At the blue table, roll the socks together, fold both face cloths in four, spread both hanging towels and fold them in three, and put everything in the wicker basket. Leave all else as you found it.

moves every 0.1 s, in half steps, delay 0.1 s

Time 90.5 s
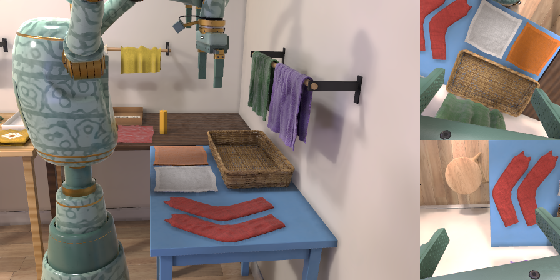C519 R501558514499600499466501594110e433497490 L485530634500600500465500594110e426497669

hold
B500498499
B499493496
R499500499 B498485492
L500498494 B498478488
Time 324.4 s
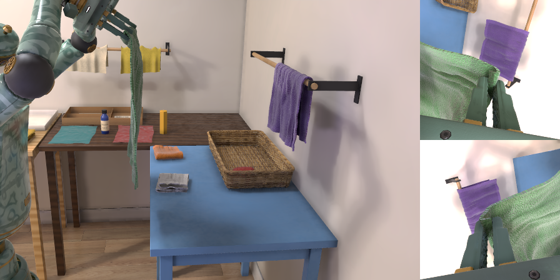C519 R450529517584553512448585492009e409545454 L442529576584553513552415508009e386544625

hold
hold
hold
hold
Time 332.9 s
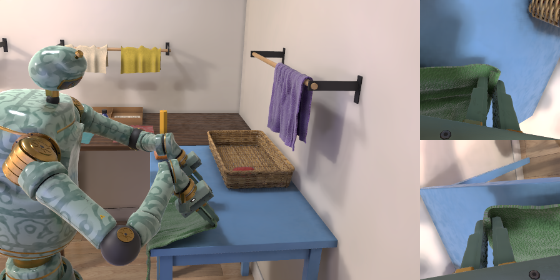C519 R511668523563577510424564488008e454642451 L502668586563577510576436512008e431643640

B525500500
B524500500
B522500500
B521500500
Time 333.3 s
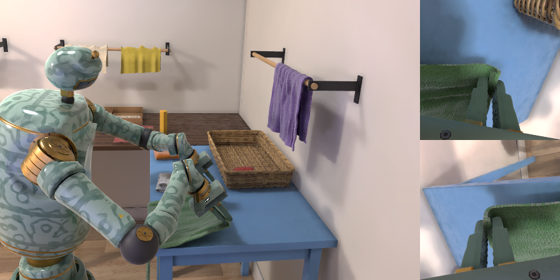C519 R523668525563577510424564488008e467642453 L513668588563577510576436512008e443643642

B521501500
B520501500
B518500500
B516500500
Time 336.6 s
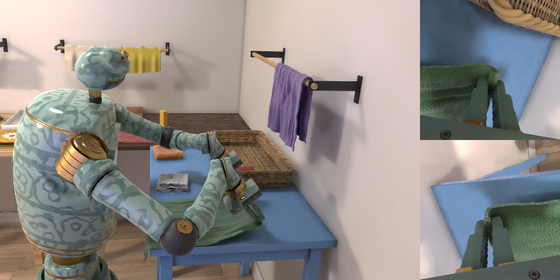C519 R549670532560579510422561487008e487641462 L539670594560579510578439513008e462641644

R543506518500500503500 L544508517500500503500
R541506517500500503500 L543506515500500503500
R540506515500500503500 L540506515500500503500
R538506512500500503500 L538506512
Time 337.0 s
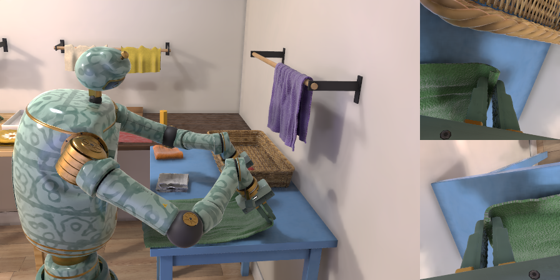C519 R557671535558581509420559487008e489640467 L547671597558581509580441513008e464640642

R536506511 L536506511499502501500
R538506509501500501500 L538506509500500503500
R539506508501500501500 L539506508500500503500
R539508508500500503500 L538508507
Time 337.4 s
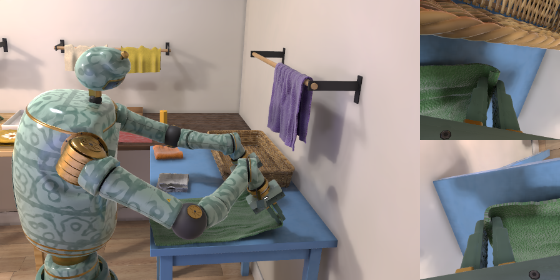C519 R565673538557582509419557487008e491638474 L556673599556582509581443513008e467638638

R536508508 L538506507499500501500
R534504505499500501500 L534506505
R528504502 L528504502500500503500
R520502504501500501500 L520502501
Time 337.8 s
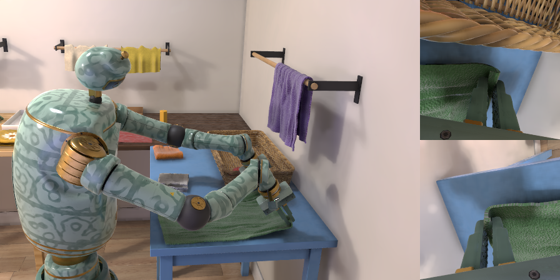C519 R574675539555583508418555487008e494635482 L564675601554584508582445513008e471635631

R513500502 L513500502
R506500500499500501500 L504500502500500500500
hold
hold
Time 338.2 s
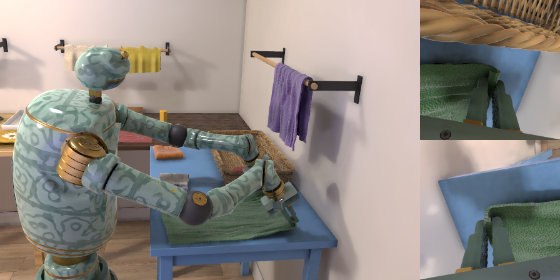C519 R576676539554584508417554487008e494634484 L566676601554584508583446513008e472634630

hold
hold
R503504500501500499500 L503504500
R507508502 L507510502501500499500
R508512503500500497500 L508512501500500497500
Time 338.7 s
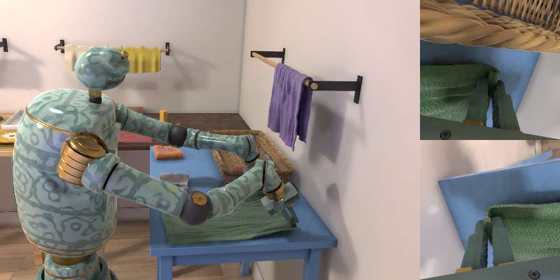C519 R576677539554584509417555487008e494634485 L567677601554584509583445513008e472634629

R507510502500500497503 L507510499500500497503
R504506502 L506506500
R503500500500500500510 L503500500500500500510
R503498500
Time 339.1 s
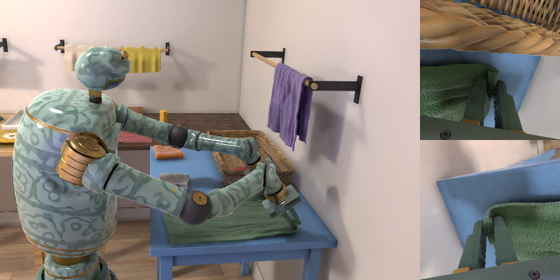C519 R578678540555583509418555487022e494635486 L568678602555583509582444513022e473634628

R503498500 L503498500
R508500501500500497500 L508500501500500497500
R514500501 L515500502
R517500501 L517500504
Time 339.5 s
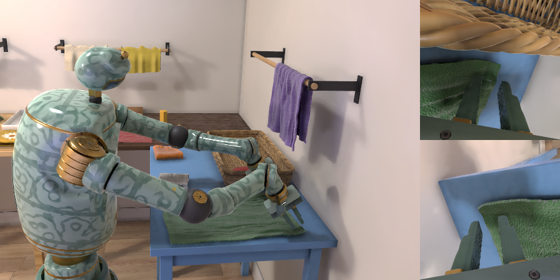C519 R579679540556583509418556487022e494634487 L569678602556583509582444513022e473634627

R517500504 L518500503
R518500503500502497500 L518500503500500497500
R518500503 L515500502
R510500502 L508500501
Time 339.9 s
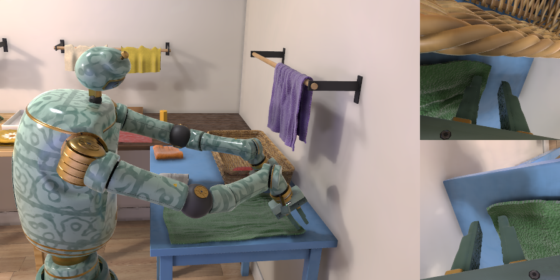C519 R583679540556582508419557488022e495632491 L574679603556582509581443513022e475632623

hold
L500498500
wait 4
L499498499
hold
hold
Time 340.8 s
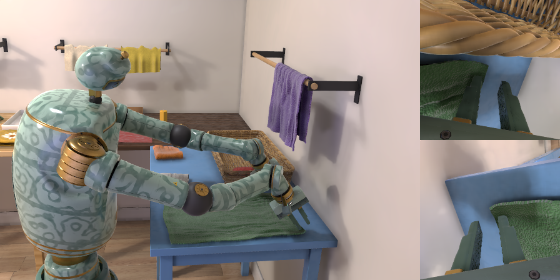C519 R584679540557582508419557488022e495632492 L574679602557582509581443513022e475632622

L500496500
hold
hold
R497490500 L496492498
R494480500 L493482498
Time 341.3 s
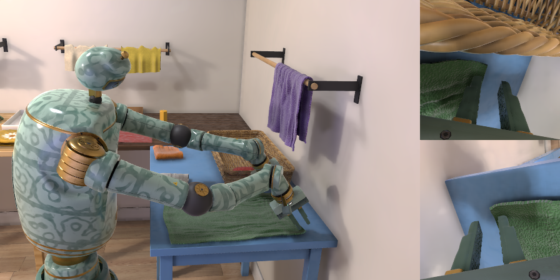C519 R584679540557582508419557488022e495632492 L575679602557582509581443513022e475631622

R490470498 L489470496
R485462498 L485462498
R480460496 L482460497
R478462496500498500503 L478462496500500500503
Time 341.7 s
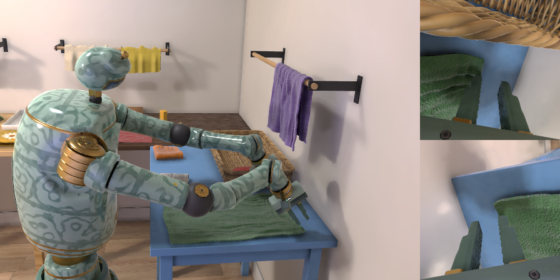C519 R582674540557582508419557488022e495631489 L573673602557582509581443513022e475631625

R471466491500498503500 L471466494500500503500
R461470492498500507500 L461470492501500507503
R448472490499500508500e499496466 L448472490499500508500e493496528
R436472488498500510503 L437472486498500510500
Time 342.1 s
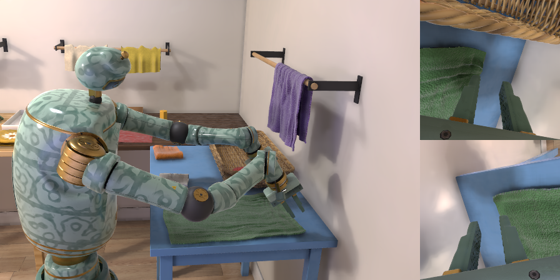C519 R575666539554583508418555487025e495631482 L566666600554583509582445513026e473631631

R423472485498500510500 L426472486498500510500
R417476485498500510500 L417474482498500510504
R413480483499500511500 L413478483498500510500
R410482483499500511504 L410482483499500511500
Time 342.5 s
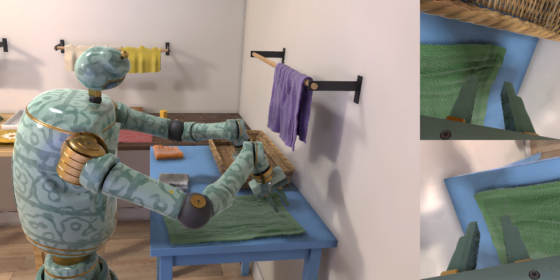C519 R560660536550587508415550487028e493632472 L550660597550587508585450514030e469631639

R410486483498500510500 L410488483499500511500
R414494485498500510500 L413494483499500511500
R414500485496500514500 L414500485498500513500
R413502483496500517500 L414502485498500515503
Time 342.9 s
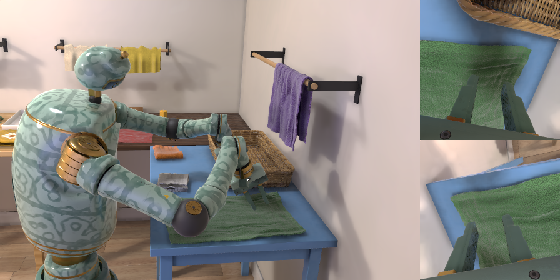C519 R542658532544589507412545486032e492631463 L532658593544590507589456514030e466630645

R410504483497500518500 L409504482497500518500
R408506483497500518500 L408506480497500518500
R405508483497500518500 L406508482497500518500
R408508483497500518500 L408508483497500518500
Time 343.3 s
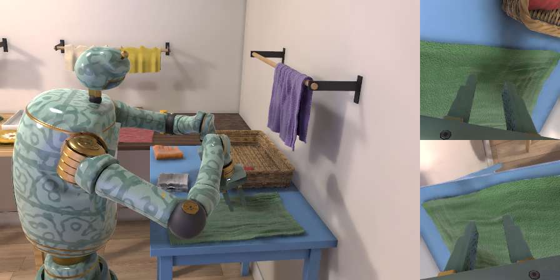C519 R523659528534594505407534485032e490626456 L514659589534594505593466515033e465626650

R408510483497500518500 L409508485499500517500
R413510483496500517500e495486483 L413508483499500517500
R420510485496500517500e497490487 L419510484497500518500
R424510487497500518500e497492487 L424512484497500518500
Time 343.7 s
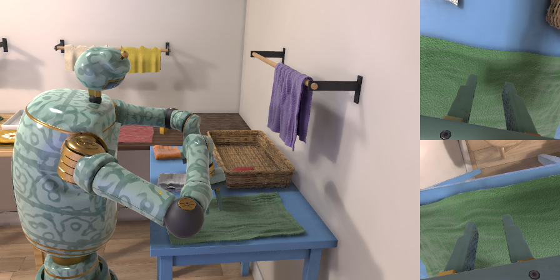C519 R507660525525597504404525485032e489624453 L498660586525597504596474515033e464622652

R431514489498502515500 L433516487498500515500
R436520488498502513500 L436520488498500513500e499508499
R438526491498500510500 L438526488498500510500e497516497
R441530491499500508500 L441530488499500508500e498520494
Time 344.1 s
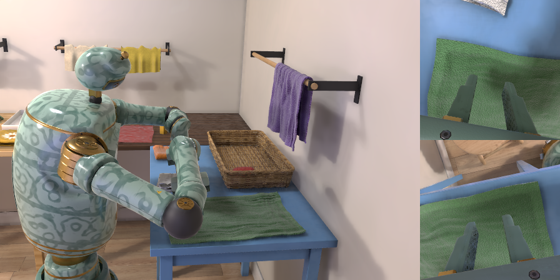C519 R491664522514599502402515485032e488623450 L481664583514599502598486515033e464623652

R447532491499500508500 L447530488499500508500
R452530491498500510500 L453528489498500510500
R465524494498500510500 L464524492498500510500
R478516496499500508500 L476516497499500508500
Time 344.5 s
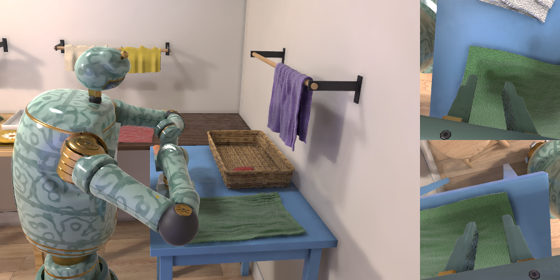C519 R481670520509600501402509485032e486626449 L472670581509600501598491515033e464626651

R487508498 L487508498500500506500
L496502498
R499500501499500501500
hold
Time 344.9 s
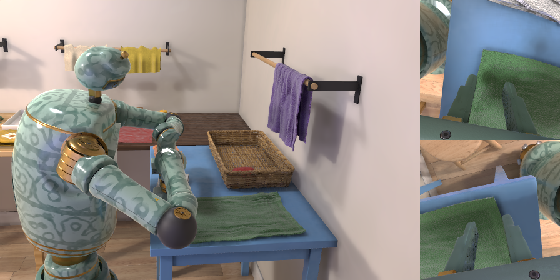C519 R478672520506600501401506485032e486628448 L469672580505600501599495516033e463628651

R500498500
R500500500 L500500500
R500510500 L499510501
R499522501501500499500 L497522503
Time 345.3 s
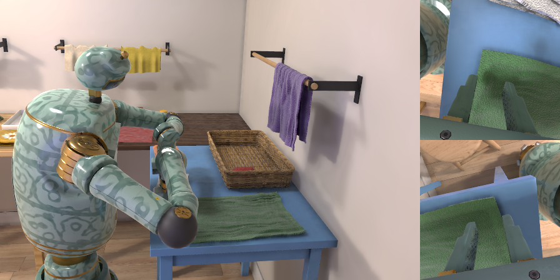C519 R478673520505600501401505485032e486628449 L469672580505600501599495516033e463628651

R497536503500500497500 L496536504500500497500
R497544503e482544500 L494544505500500497497
R499540501e482542500 L494540505
R499530501501500499500e485528498 L496530504
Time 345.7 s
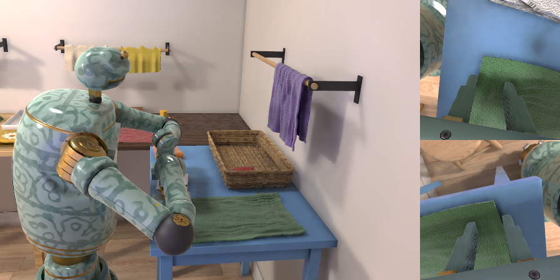C519 R478679520506600501401506485032e483634449 L468679581506600501599494515030e460633652

R500516500 L499516501500500497500
hold
hold
R499498501499500499497
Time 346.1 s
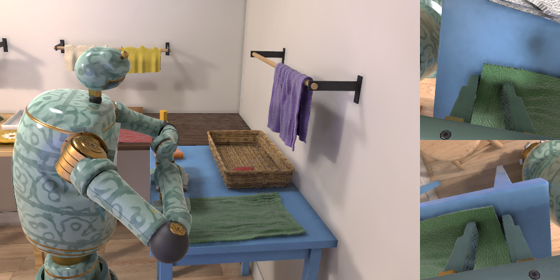C519 R478683521506600501401507485032e481638448 L468683582507600501599493515030e458637652

R499500501499500499496
hold
R500500500501500501503
R500500500 L500502500
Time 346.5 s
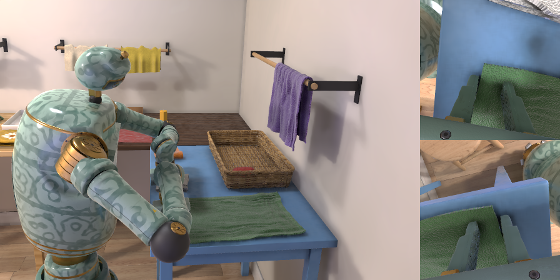C519 R478684521507600501401507485030e482638449 L468683582507600501599493516030e458637652

R500502500500500500500
R500504500 L499504501
R500504500500500500495 L500504500500500500494
R501504499
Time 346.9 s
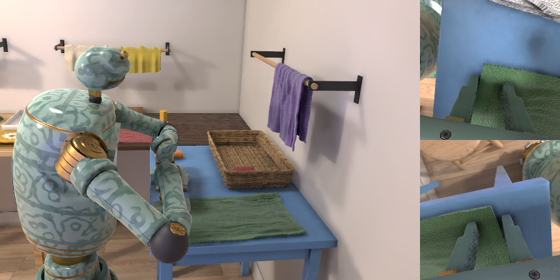C519 R478684521507600501401507485028e481638449 L468684582507600501599493515030e457638652

R503504500500500500492 L503502500500500500492
R504504502 L503502500
R503504500500500500496 L506504500500500500496
R506502500 L507504502
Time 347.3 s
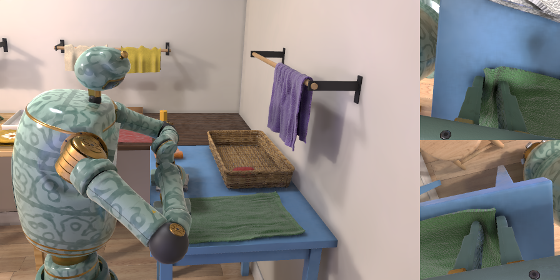C519 R479684521507600501401507485018e481638449 L468684582507600501599493516019e457638652

R506504500500500500494 L506502500500500500495
R506504500 L507502502
R504502502499500501497 L506504500499500501497
R506504500 L507504502
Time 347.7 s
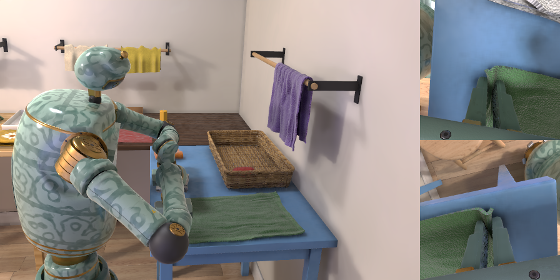C519 R480684521508600501401508485005e481638449 L470684582507600501599493516005e457638653

R506504500
R507502499 L507504502
R508502501
R506504500500500500490 L506502500503500500490
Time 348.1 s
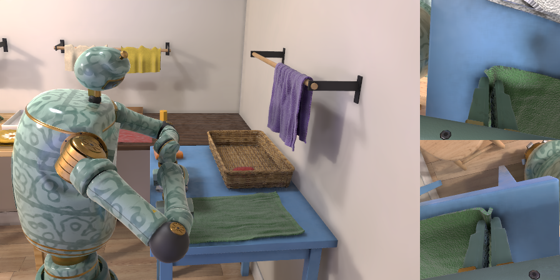C519 R481684521507600501401507485005e482638449 L470684582507600500599493516005e457638653

hold
L501504501500500500500
hold
hold
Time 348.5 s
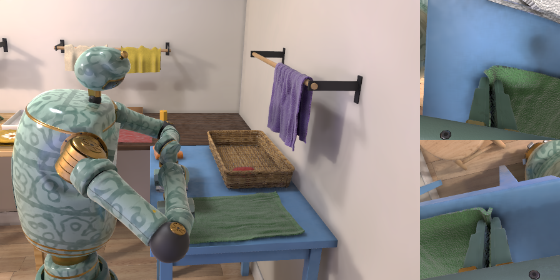C519 R481684521507600501401507484004e482638449 L471684582507600501599493516004e457637652

hold
hold
R499494501500500503500 L499496501500500503500
R496484501500500506500 L497486503500502506500
R493472501500500506500 L496472501501502507500
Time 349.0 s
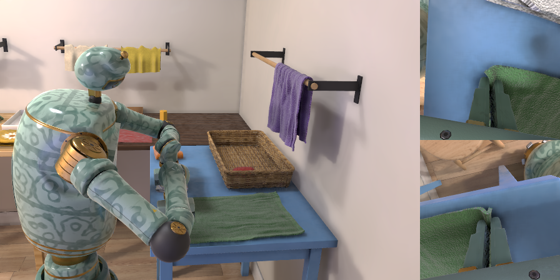C519 R481683521505600501401505484004e483636449 L471683582505600501599495515004e458636653

R492460499500500506500 L493460501500500506500
R490454501498500507500 L491454502500500506500
R489452502499502508500 L491454502499500508500
R489454502499500508500 L491456502499500508500
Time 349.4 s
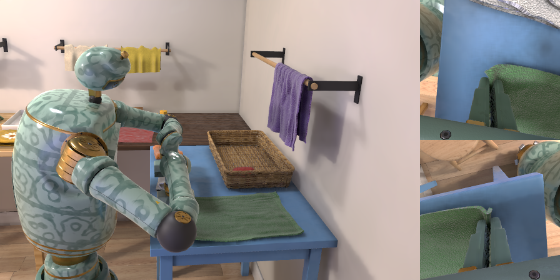C519 R479674522501600500401501485004e486629450 L470674583501600500599499515004e461628654

R487454501499500508500 L489456499498500510500
R484454500498500510500 L484456500498500510500e508466501
R482454500498500510500 L483454502499500511500e508466501
R482456500498500510500 L483454502499500511500
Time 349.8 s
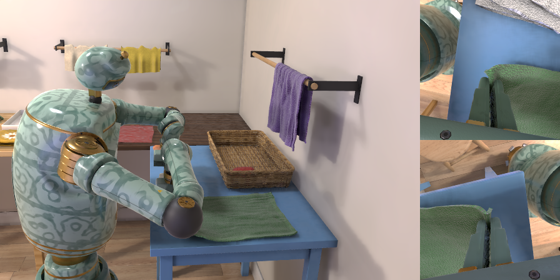C519 R476664522494600499401494485004e489620451 L467664583494600499599506515004e463620654

R483456499499500511500 L483454499498500510500
R483456499499500511500e507470505 L483456499498500510500
R483456499498500510500e507470507 L482456500501500510500
R482456500498500510500 L482456500501500510500
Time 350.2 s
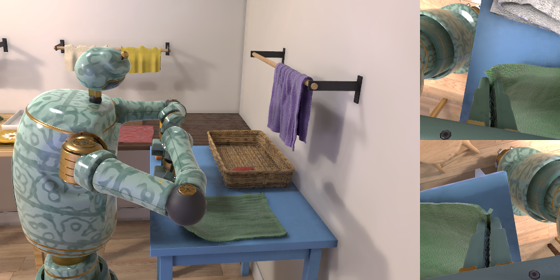C519 R473656522488599499402488485004e491615451 L464656583488599498598512515004e464614655

R480456499498500510500 L482456500498500510500
R480456499498500510500 L480456499498500510500
R480458499498500510500 L480460499499500511500
R483466499499500511500 L483468499499500511500
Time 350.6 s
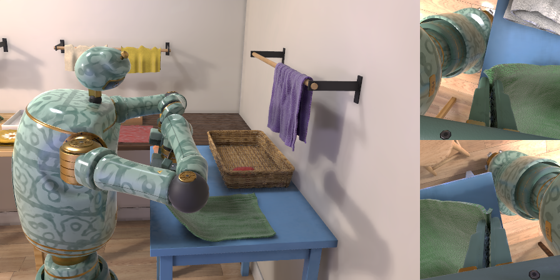C519 R470647522482598497403482485004e492607453 L460647583482598497597519515004e464606655

R489476499499500511500 L489478499498500510500
R494488500 L494486500
R497496500
hold
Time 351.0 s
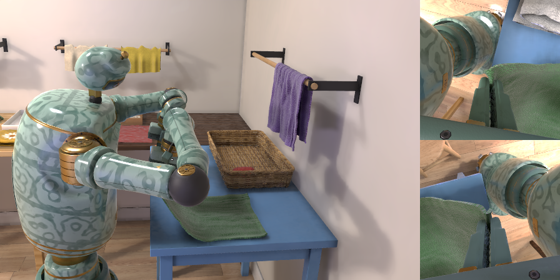C519 R468643521476597497404476485004e492603453 L458643582476597496596524515004e464602655

L497500500
hold
hold
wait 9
R506508500498500510500 L507508502499500508500
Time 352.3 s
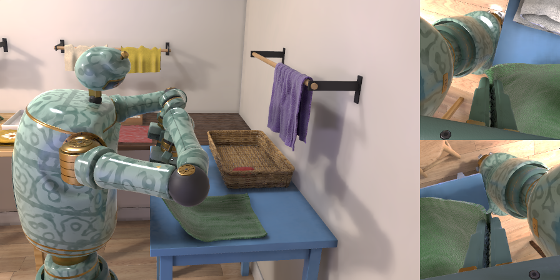C519 R468643521476597497404476485004e492603453 L458643582476597496596524515004e464602655

R515520502496500517500 L518520503499500517500
R531534505496500520500 L534534505497500521500e501546499
R541542507497500518500 L545542506496500520500
R545544508497500518500 L549544507497500518500
